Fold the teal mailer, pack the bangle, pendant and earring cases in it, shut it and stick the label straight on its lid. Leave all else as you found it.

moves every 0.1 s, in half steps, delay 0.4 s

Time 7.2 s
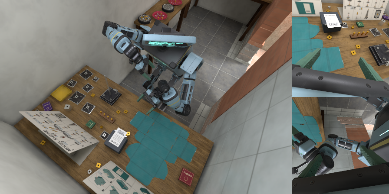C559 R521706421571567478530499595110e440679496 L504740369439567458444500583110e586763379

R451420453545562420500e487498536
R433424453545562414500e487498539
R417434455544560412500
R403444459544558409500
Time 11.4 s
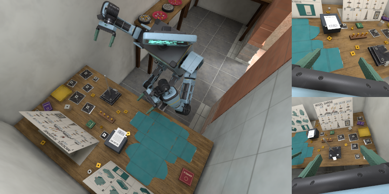C559 R434676457468567433410500543110e427687548 L504735369439567458444500583110e585758380

R500458500e499470489 L500458500e500460503
R501462498e501470493 L500462500e502460504
R500462500e501468493 L501462498e502460504
R500462500e501468493 L501462498e502460504
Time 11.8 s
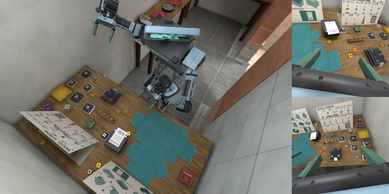C559 R434666457468567433410500543110e426682545 L504725369438566458444500583110e584750381

R500458500e501468493 L500458500e500458503
R500460500e501468493 L500460500e502460504
R502460501e502466494 L500458500e502458504
R502462501e503466497 L500462500e503460505
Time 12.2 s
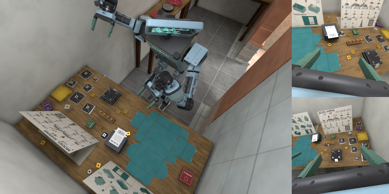C559 R434656457467566433410499544110e426675543 L504716369438566458444500583110e585741381

R500460500e501468496 L499462502e503460505
R500458500e502466494 L500460500e505456507
R500458500e503464497 L500458500e508454507
R500456500e504462498 L500454500e506452508
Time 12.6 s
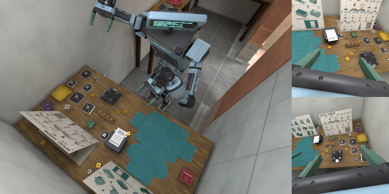C559 R434646457467566433410500544110e427665541 L504706369438566458444500583110e585730382

R500454500e505462497 L500454500e508452509
R500460500e505466497 L500460500e509454511
R500468500e506470500 L501468498e512458513
R498476499e506474502 L501476498e517462517
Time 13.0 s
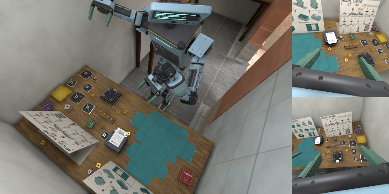C559 R434637457467566433410500543110e428657540 L504696369438566458444500583110e586720384

R497486497501500498500e504486498 L500488500e514474515
R497500495e501500493 L500500500501498498500e506492508
Re498510493 L498508499
R500498500
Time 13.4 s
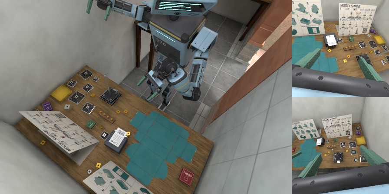C559 R434628457467566433410500544110e429650540 L504688369438566458444501583110e589710387

hold
L502496501
hold
B501501506
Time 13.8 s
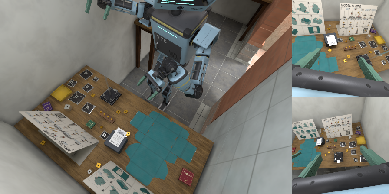C559 R433628456468567433410500543110e429651539 L503689369439567458443500582110e590709388

B504504517
B508508531
B512512544
B514515555
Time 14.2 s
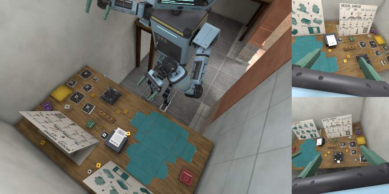C559 R433628456468567433410500543110e429651537 L504688369439567458443500582110e591709388

B515517564
B516518569
B517519571
B517519571
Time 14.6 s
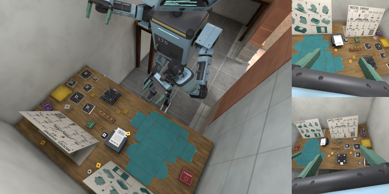C559 R440628436475567430406500533110e427651513 L520688358444567451435501576110e607709386

B517518569
B515516562
B513514554
B510511542
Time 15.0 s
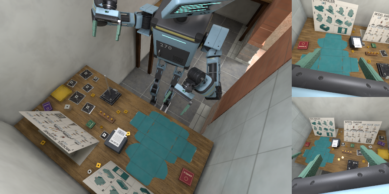C559 R460628401491567426401500513110e431650472 L555688341456567440420500560110e634709386

B507507529
L499498502500500500500 B504503516
hold
hold
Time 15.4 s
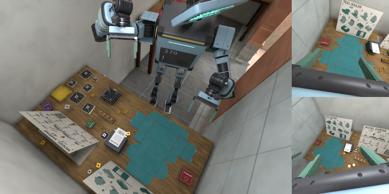C559 R483628373504567426400500494110e440650441 L587688332467567433410500545110e655709391

hold
hold
hold
hold
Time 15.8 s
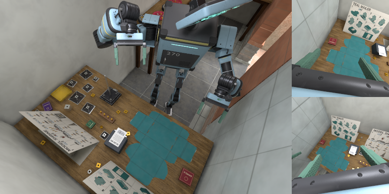C559 R489628368507567426400500490110e442650436 L594688331470567432409500541110e658709392

hold
hold
R505520494503502500500 L496514502501508496500
R513544488507506498500 L490532502502520489500
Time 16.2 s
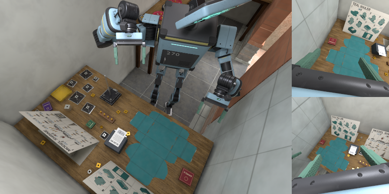C559 R489628369507567426400500490110e442650437 L594688331470567432409500541110e658709392

R521574479510512498500 L483558501504534480500
R526600472514514496500 L477574502507546474500
R530614468517516496500 L475584502509552471500
R530616468517516496496 L473586503508554470500
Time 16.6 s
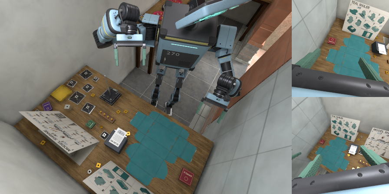C559 R489631368507568427400501492110e442651436 L593690331468568434411502545110e658709393

R533616468517516496500e517538475 L475586505508554470500
R532616469517516496500 L475586505508554470500
R532616469517516496500 L473586503506554471500
R530618468517516496500 L473586503506552471500
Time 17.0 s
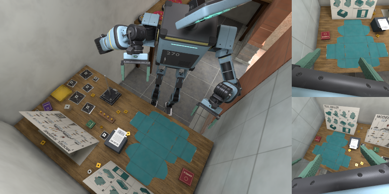C559 R495653361501576434400504503109e443659432 L588707332463579451434516574110e660710394

R532616469517516496500 L473586503508552470500
R532616469515516497497e535542469 L473586503506554468500
R532618469515516497500e539542470 L472586505506554468500
R530616468517516496497e543546471 L473586503508552470500
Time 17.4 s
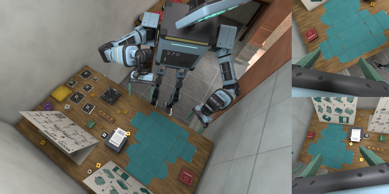C559 R502680354496584445402506516106e448668426 L582727333466589470475522594110e658710393

R530614468517516496500e548546472 L475586502506552471500
R532618469517516496500e551546475 L476590503505548473500
R533616468515518495500 L482586500503534481500
R532616469517516496500 L489576498502520489500
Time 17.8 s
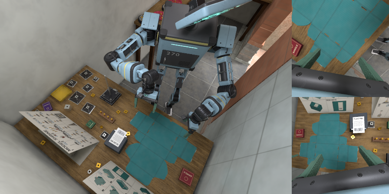C559 R510709346492591459405505531102e458681417 L575748334483598489526515595110e644708388

R532618469515516497500 L496566499500510494500
R532612469514516496497 L497550497
R524606476511512496500 L498534499500500500500
R518598482508508497500e560526488 L499520502
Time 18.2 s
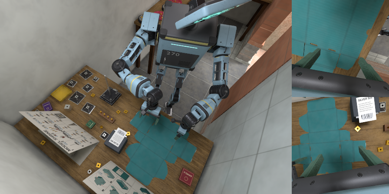C559 R517735339490596473410503544102e471692411 L571767334497600496553505585110e631708388

R510586488504506498500 L500510500
R507574492503504500500 L500508500
R503562497 L500508497
R501546498 L500510497
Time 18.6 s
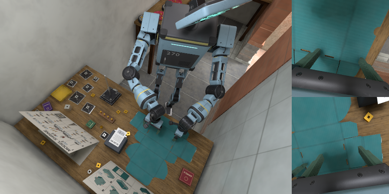C559 R523757333490598483415501552099e484698408 L571775334497600496554505584110e628710390

R500524497
R500508497 L501510498
hold
hold
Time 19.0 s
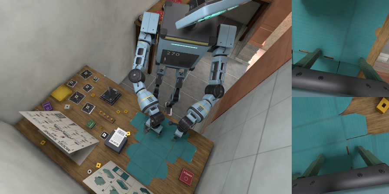C559 R524773332490598486416500554099e495704408 L571776334498600497554504584110e627710390

hold
hold
R500498497
hold
hold
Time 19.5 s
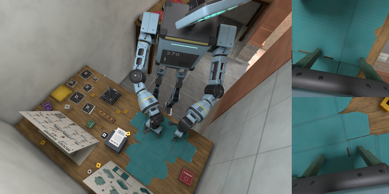C559 R524775332490598485416500554099e495705408 L571776334498600497554503584110e626710390

hold
R500502497
R500508497
R500514500
R500514500
R500516500
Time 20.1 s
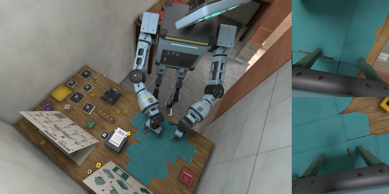C559 R524774332490598485416500554099e495704408 L571776334498600497554503584110e626710390

R500518500
R500520500
hold
hold
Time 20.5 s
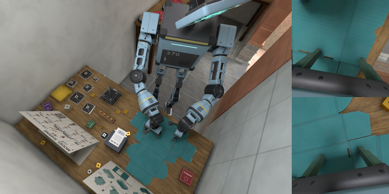C559 R524776332491598484416501554098e496705408 L571776334498600497554504584110e626710390

R500522500 L496502502
L493494508
R500524500 L498490517499502502500
R500522500 L510490522
L518500526
L515508523
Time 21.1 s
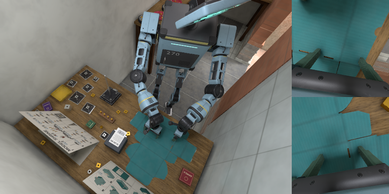C559 R524776332492598485416501554098e496705408 L570776335498600497554504584110e627711390

L508512512
L502514501
L498510493
L495504490
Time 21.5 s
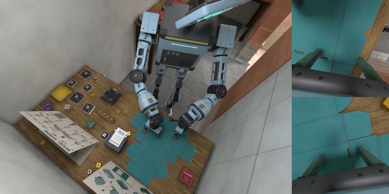C559 R524776332492598485416501554098e496705408 L573774340498600495555505584110e635714392

L495502488
L495502488
L493502486
L493502486
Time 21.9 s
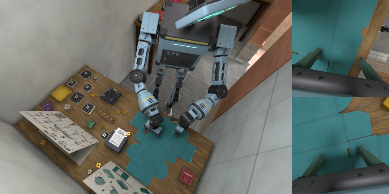C559 R524776332492598485416501554098e496705408 L573776341498600496555505584110e635714392

L494502489
L497502492
R500524500 L495496490
L495492490
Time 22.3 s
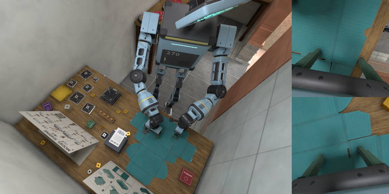C559 R524776332492598485416501554098e496705408 L572776339498600496555505584110e632713391

L494486489
L492480488
L489474488
L490474487499498502500
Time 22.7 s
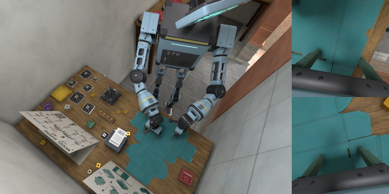C559 R524776331491598484416501554098e496705408 L571776338498600496555504583110e631713391

R499526504 L495472488495500503500
L493468486488500508500
L492466482484500513500
L487466478481500513500
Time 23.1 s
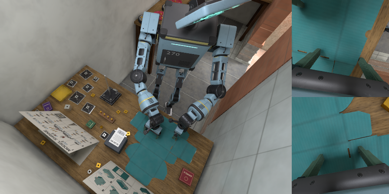C559 R524776331491598484416501555098e497705408 L570772337498600496555505583110e630711390

L484470470481500513500
L479478466484500510484
L482488469490500505500
L485496474497500503464
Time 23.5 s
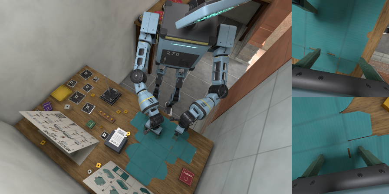C559 R524776331491598484416501555098e497705408 L568764334490598486554517582110e636710389

L489502480497500503500
L493508486496500502473
L494516489496500502500
L494520489495500503480e500502500
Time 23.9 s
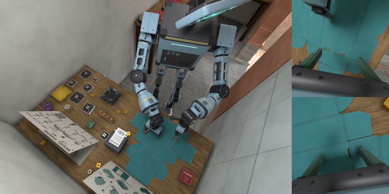C559 R524776331491598484416501555098e497705408 L565759328485596476553528580094e635709389

L495524488495500503500
L495526485495498503500
L492528485
L492526485499500502500
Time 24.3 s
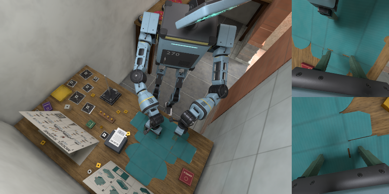C559 R524776331491598484416501555098e497705408 L562761325483595473552532579046e633709389

L496528489
L498530496
L498532496
L500532494
